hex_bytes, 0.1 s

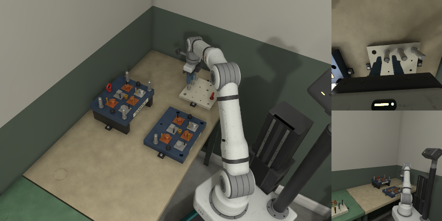R 171 1055 1185, 0 100 0, 49 0 87, 27. Base. Camera 1142, 3 74 67, 100 -4 0

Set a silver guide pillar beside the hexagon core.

8037FC83E800800800C13800800800
